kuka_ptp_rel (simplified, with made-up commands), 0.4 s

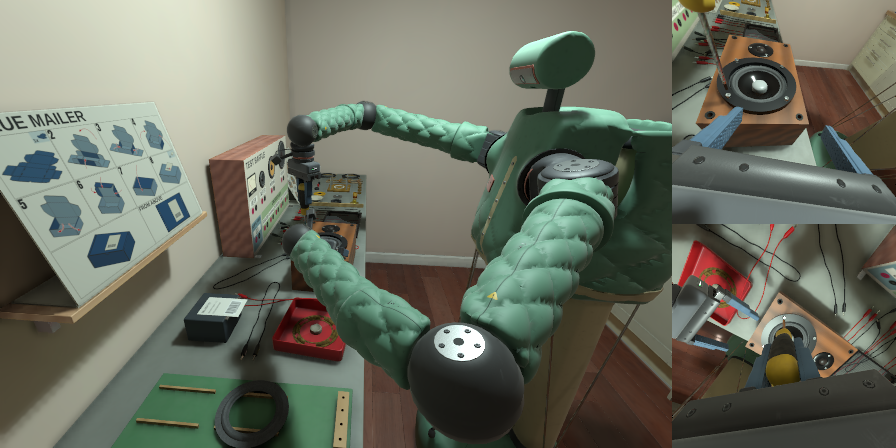R joints 102 27 -94 104 -80 89 -151, 725 24 1117, 0 0 -100, 74 -68 0, 29. L joints 74 58 -87 116 -51 48 -66, 640 103 984, -18 -83 -53, -98 22 0, 110. Torso joints 690. Base. Camera 495 952 1443, 13 -91 -40, -99 -14 1

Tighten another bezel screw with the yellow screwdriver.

R: PTP_REL {A1 -0.56, A2 -0.07, A3 -0.32, A4 0.05, A5 -0.61, A6 -0.46, A7 0.08}
R: GRIP(19.0)
L: GRIP(110.0)
